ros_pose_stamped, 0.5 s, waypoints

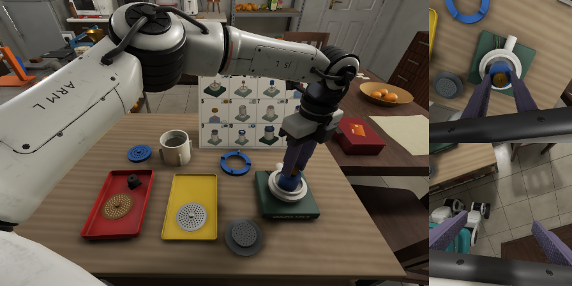R 301 -322 403, 0 0 -100, 0 -100 0, 128. L 545 12 123, 0 0 -100, 82 -57 0, 38. Base. Head 27 41. Camera 145 38 509, 67 34 -66, 45 -89 0
right_pose: {position: {x: 0.3011, y: -0.3216, z: 0.4033}, orientation: {x: 1.000, y: 0.000, z: 0.000, w: 0.000}}
right_gripper: {position: 0.1280}
left_pose: {position: {x: 0.5452, y: 0.0121, z: 0.1233}, orientation: {x: 0.885, y: 0.466, z: 0.001, w: 0.000}}
left_gripper: {position: 0.0375}
base: {forward: 0.0000, left: 0.0000, turn_left: 0.000}
head: {pan: 0.470, tilt: 0.714}

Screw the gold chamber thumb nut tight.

right_pose: {position: {x: 0.3009, y: -0.3217, z: 0.4034}, orientation: {x: 1.000, y: 0.000, z: 0.000, w: 0.000}}
left_pose: {position: {x: 0.5452, y: 0.0124, z: 0.1238}, orientation: {x: 0.732, y: 0.681, z: 0.001, w: 0.000}}
base: {forward: -0.0001, left: 0.0000, turn_left: 0.000}
